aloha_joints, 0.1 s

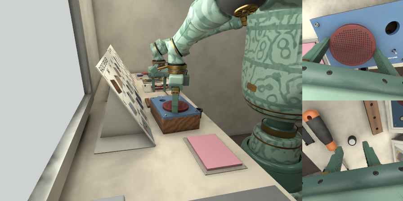R joints 70 46 -80 94 101 -99 -9, 487 -250 857, 0 0 -100, 100 -4 0, 44. L joints 99 10 -115 92 112 -77 91, 446 14 884, 1 0 -100, -21 -98 0, 99. Torso joints 336. Base. Camera 556 629 1145, -3 -93 -37, -100 4 -3
[1.724, 0.168, -2.013, 1.600, 1.957, -1.336, 1.593, 0.90, 1.228, 0.797, -1.396, 1.649, 1.770, -1.726, -0.160, 0.40, 0.336, 0.000, 0.000, 0.000]

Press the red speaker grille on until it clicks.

[1.728, 0.169, -2.009, 1.602, 1.966, -1.339, 1.590, 0.73, 1.228, 0.798, -1.396, 1.651, 1.770, -1.726, -0.159, 0.40, 0.336, 0.000, 0.000, 0.000]
